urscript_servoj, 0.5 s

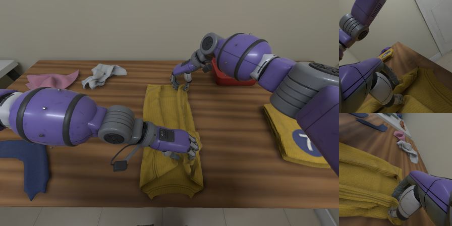R joints 109 20 -82 51 104 -59 -49, 657 -52 30, -1 -3 -100, 33 94 -3, 25, tips 15 27 124, 21 67 126, 4 67 125, -13 67 122. L joints 113 44 -111 129 69 -19 -2, 334 -43 31, 0 -31 -95, 0 95 -31, 24, tips 15 -27 124, 21 -67 125, 4 -67 126, -13 -67 121. Torso joints 343. Base. Head 0 52. Camera 185 0 436, 62 0 -78, 0 -100 0
servoj([1.9009, 0.3432, -1.4274, 0.8820, 1.8113, -1.0300, -0.8513]) # right
rq_move(188) # right
set_thumb([0.015, 0.027, 0.124]) # right
set_index([0.021, 0.067, 0.126]) # right
set_middle([0.004, 0.067, 0.125]) # right
set_ring([-0.013, 0.067, 0.122]) # right
servoj([1.9761, 0.7665, -1.9375, 2.2483, 1.1982, -0.3238, -0.0365]) # left
rq_move(190) # left
set_thumb([0.015, -0.027, 0.124]) # left
set_index([0.021, -0.067, 0.125]) # left
set_middle([0.004, -0.067, 0.126]) # left
set_ring([-0.013, -0.067, 0.121]) # left
set_torso([0.343])
set_base([0.000, 0.000, 0.0000])
set_head([-0.0004, 0.9022])

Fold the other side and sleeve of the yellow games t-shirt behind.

servoj([1.8675, 0.3295, -1.3981, 0.9120, 1.7986, -0.9362, -0.7939]) # right
rq_move(171) # right
set_thumb([0.015, 0.024, 0.124]) # right
set_index([0.021, 0.070, 0.126]) # right
set_middle([0.004, 0.071, 0.125]) # right
set_ring([-0.013, 0.072, 0.122]) # right
servoj([2.0766, 0.7830, -1.9742, 2.2573, 1.3258, -0.4261, -0.1098]) # left
rq_move(167) # left
set_thumb([0.015, -0.023, 0.124]) # left
set_index([0.021, -0.071, 0.125]) # left
set_middle([0.004, -0.071, 0.125]) # left
set_ring([-0.013, -0.072, 0.121]) # left
set_base([0.000, 0.000, 0.0001])
set_head([-0.0020, 0.9022])
